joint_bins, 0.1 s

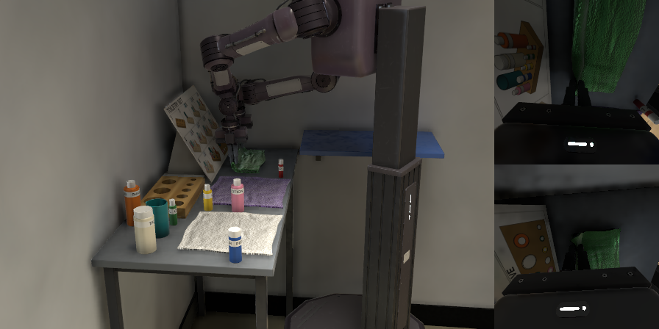R joints 31 -9 -19 49 13 -84 68, 571 -85 40, -3 -8 -100, -87 -49 7, 4. L joints 70 17 -108 70 -61 -6 82, 472 78 40, -6 -4 -100, -87 -49 7, 5. Torso joints 870. Base. Camera -766 1599 688, 58 -75 -32, -79 -61 -2

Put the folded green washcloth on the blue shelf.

122 131 129 143 130 123 127 0 130 130 130 137 125 123 134 0 128 128 128 128
